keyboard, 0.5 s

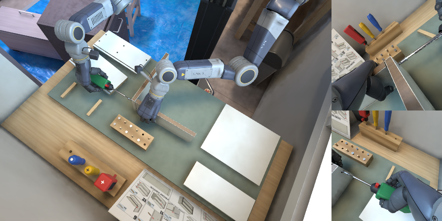R -216 724 391, 47 87 18, -45 41 -79, 37, tips 14 20 125, 21 71 126, 4 72 126, -13 72 122, -28 70 109. L -30 775 272, 1 100 1, 53 -1 84, 9, tips 16 -27 124, 21 -52 125, 7 -52 126, -12 -52 122, -28 -51 109. Base. Camera 840, 7 93 35, 100 -7 0

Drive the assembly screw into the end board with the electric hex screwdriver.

R> d1 s1 x15 L> a1 k1 j1 x9
